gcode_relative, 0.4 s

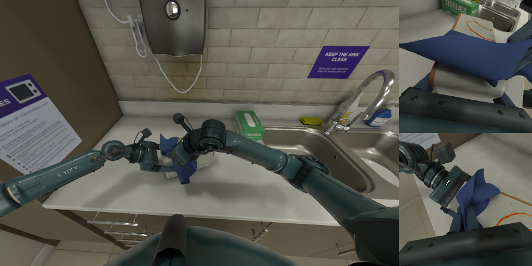R 439 39 134, 42 57 -70, 81 -58 1, 9. L 476 49 63, 19 -80 -57, -97 -23 0, 100. Base. Head -9 40. Camera 112 -12 495, 76 -11 -64, -15 -99 0

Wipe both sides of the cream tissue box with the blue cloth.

T1 G91 G1 X58.7 Y-45.7 Z-1.0 A0.0 B0.0 C0.0 S6.6
T2 G91 G1 X0.0 Y0.0 Z0.0 A0.0 B0.0 C0.0 S93.6
